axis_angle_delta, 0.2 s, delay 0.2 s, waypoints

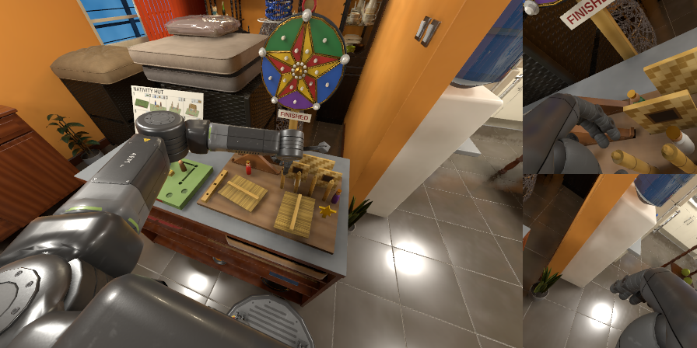R 382 -398 461, 0 0 -100, 98 -17 0, 96, tips 15 -12 123, 21 106 124, 4 106 125, -13 107 122, -28 104 102. L 551 109 138, 3 1 -100, -93 -37 -4, 32, tips 15 -23 124, 24 -70 125, 6 -70 125, -10 -41 66, -22 -39 60. Base. Head 20 46. Camera 73 26 610, 64 24 -73, 34 -94 -1

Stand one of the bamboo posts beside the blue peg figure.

right position: 0.0 0.0 0.0
left position: 0.0 0.0 -1.9; rotation: -0.01 -0.91 -0.42 0.3; gripper: 3.3; thumb: 0.0 0.0 0.0; index: 0.0 -0.1 0.0; middle: 0.0 0.0 0.0; ring: 0.0 0.0 -0.1; little: 0.1 -0.1 -0.1
base: 0.0 0.0 0.0
head: -0.1 -0.1
